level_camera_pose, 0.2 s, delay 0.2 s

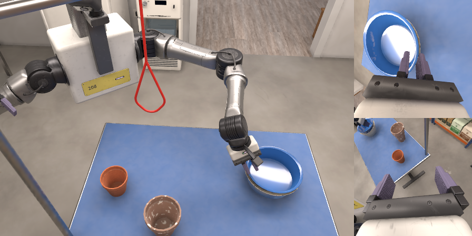R -523 586 554, 70 57 -43, -56 6 -83, 94. L 248 804 546, 42 87 -26, -90 37 -22, 19. Base. Camera 924, 0 72 70, 100 0 0
R369646388570557457444506417094 L562701386542587474410537478019 B500500500

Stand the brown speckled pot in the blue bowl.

L560698386542587474410537478019
